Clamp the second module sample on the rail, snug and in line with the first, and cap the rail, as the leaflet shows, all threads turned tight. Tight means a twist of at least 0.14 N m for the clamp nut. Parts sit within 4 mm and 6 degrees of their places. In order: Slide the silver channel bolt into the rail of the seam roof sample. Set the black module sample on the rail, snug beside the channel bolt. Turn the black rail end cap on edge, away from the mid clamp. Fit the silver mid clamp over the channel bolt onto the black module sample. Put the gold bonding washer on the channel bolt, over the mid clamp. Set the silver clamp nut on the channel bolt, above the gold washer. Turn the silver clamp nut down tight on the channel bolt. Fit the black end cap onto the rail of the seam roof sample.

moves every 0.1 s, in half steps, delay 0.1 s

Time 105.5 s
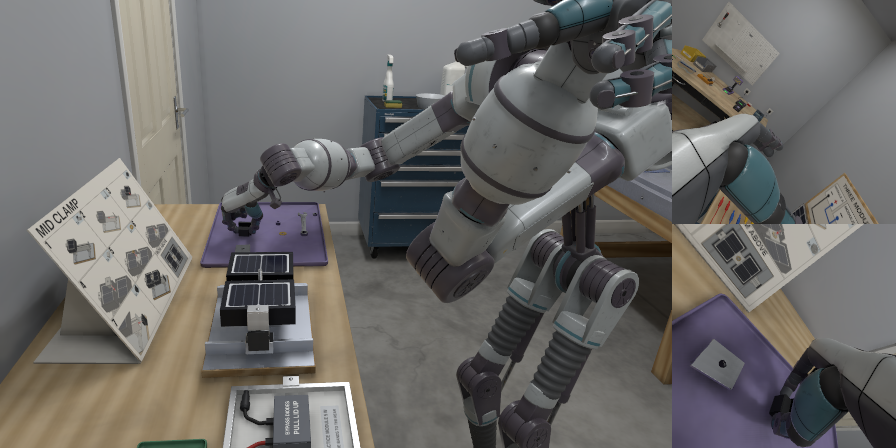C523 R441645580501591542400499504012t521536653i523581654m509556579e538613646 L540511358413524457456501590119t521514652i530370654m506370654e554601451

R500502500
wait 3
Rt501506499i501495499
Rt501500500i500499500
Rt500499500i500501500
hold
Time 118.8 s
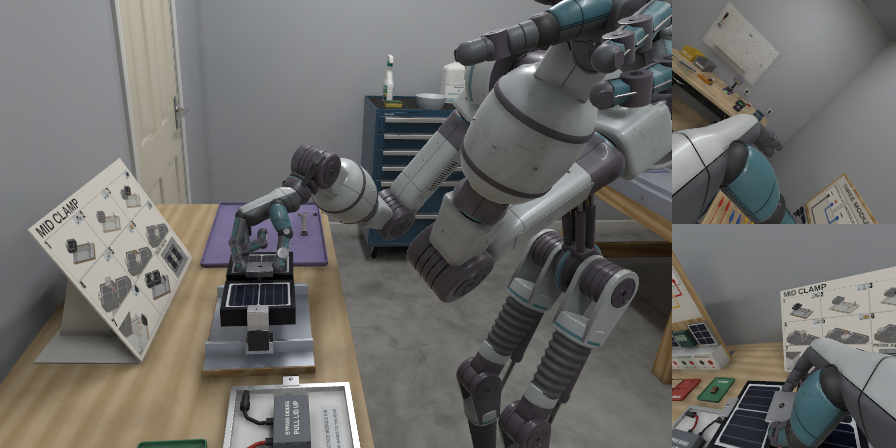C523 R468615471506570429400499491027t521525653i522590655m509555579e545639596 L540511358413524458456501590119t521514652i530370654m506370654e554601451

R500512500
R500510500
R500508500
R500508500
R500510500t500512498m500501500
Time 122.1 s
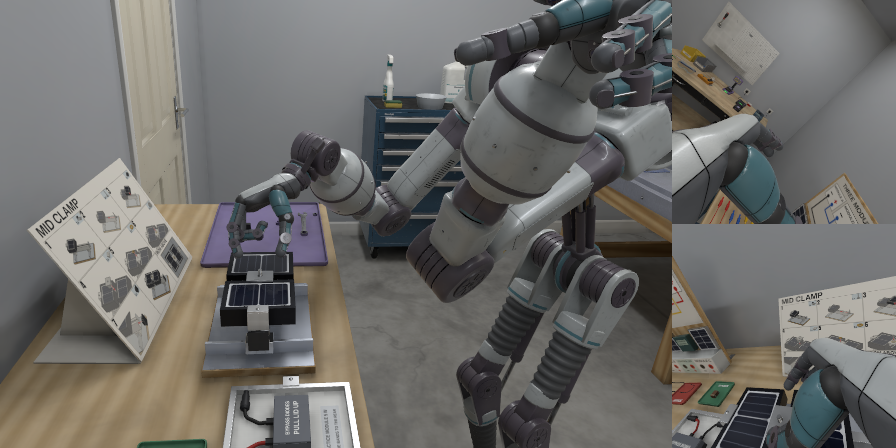C523 R468608475506570429400499491048t521512654i521606656m509554593e542637598 L540511358413524457456501590119t521514652i530370654m506370654e554601451

Rt501476498
Rt500485497i500513497
Rt500493498
hold
hold
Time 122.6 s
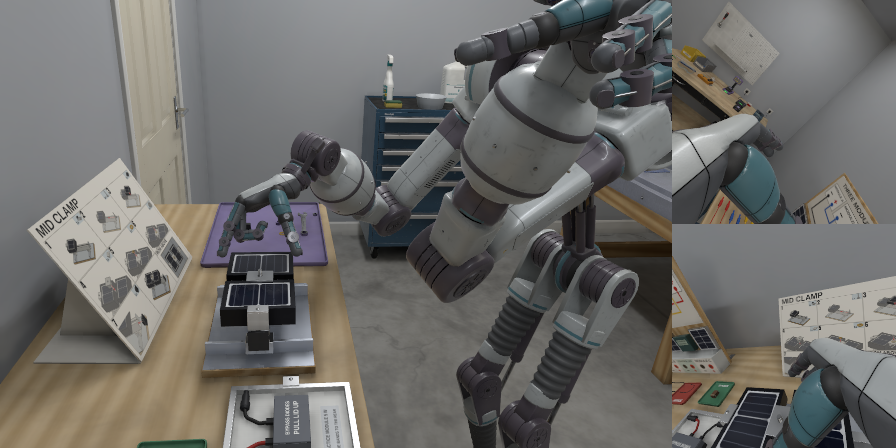C523 R468608475506570429400499491085t521487652i521629653m509554593e542637598 L540511358413524457456501590119t521514652i530370654m506370654e554601451

hold
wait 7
R499494511504492502500t500505501i500493502
R498488523510484502500t500509501i500489502
R495488544515476503500t500511501i500487502
R495498559518468503500t500511500i500488500
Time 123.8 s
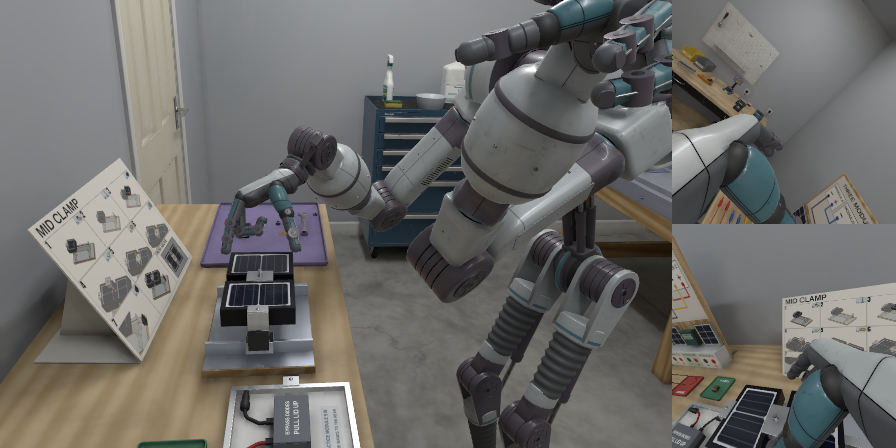C523 R468607479512575435402499481071t522495653i521618655m509554593e537633603 L541511357413524458456501590119t521514652i530370654m506370654e554601451

R495504578521466506500t500511500i500489500
R497512592521466506500t500511500i500489500
R498516602519466507500t500510500i500490495
R497520610518468508500t500510496i501489489
R498524612518470508500t501511489i502490484
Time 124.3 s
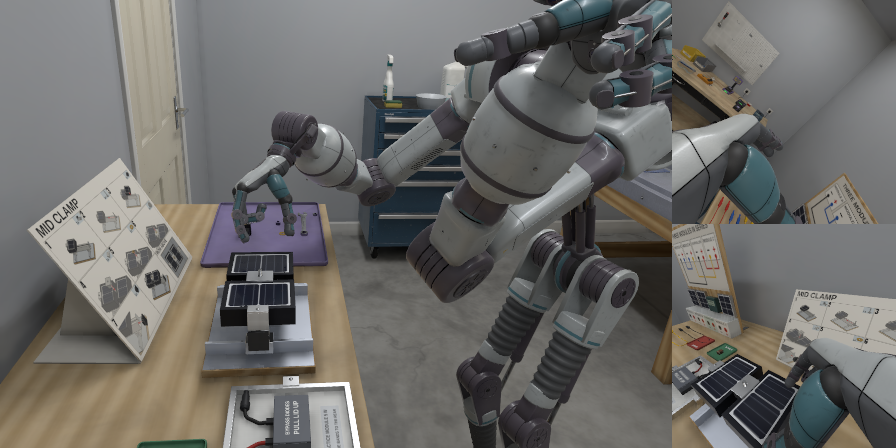C523 R468611504522586455412498453045t522511653i522600650m509554593e533621626 L540511358413524458456501590119t521514652i530370654m506370654e554601451

R498528612518472508500t502510484i503491485
R497530610515472508500t502508485i502491491
R498530612513472510500t501507490i501495497
R500534611513474510500t500506495i500497499
R500534611513474510500i500497500
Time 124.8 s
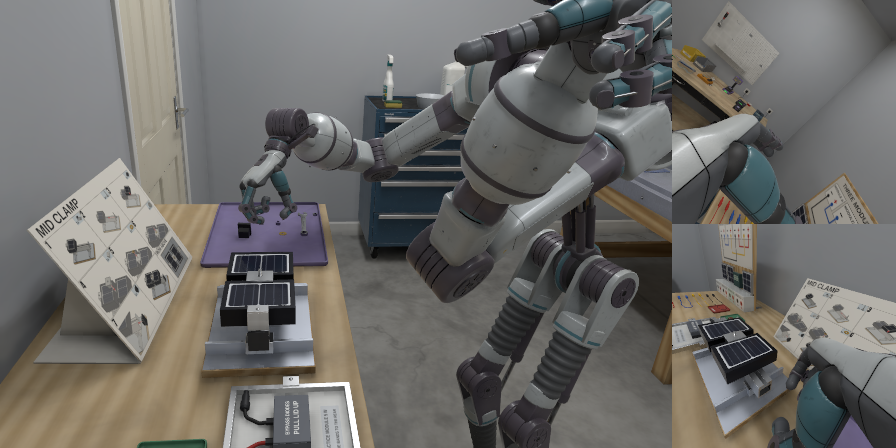C523 R468619533523593473426498433025t524526634i525588635m509554593e540611650 L540511358413524458457501590119t521514652i530370654m506370654e554601451

R500536608512474511500t500501499
R500536608512474514500t500501500
R500540608512474514500t500504500i500499500
R502542607512472514500t500502499i500498499
R502544604512470514500t501504499i501496499m500500497
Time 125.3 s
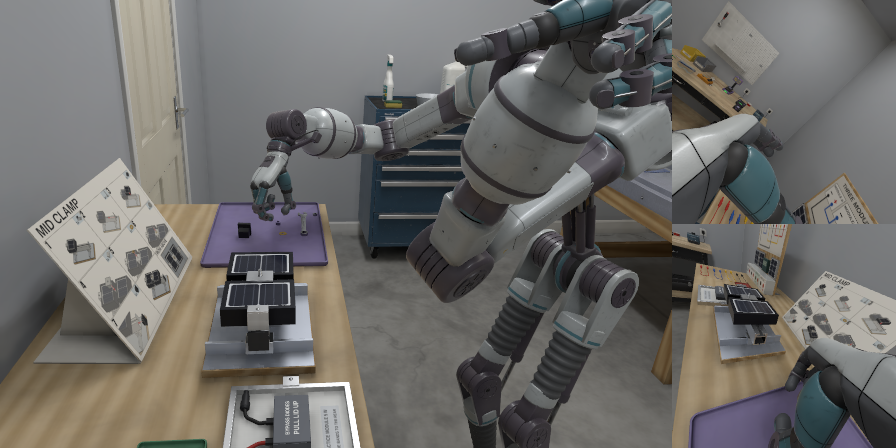C523 R468629562515598487444498417020t524529633i525585635m509554593e551600669 L540511358413524458457501590119t521514652i530370654m506370654e554601451

R502548601511468516500t500502500i500501500m499500500
R503550592511468519500t500501500i500499500
R504550581508468519500t500500501i500502501m500500502
R501542560507474515500i500501500
R501538541505482509500
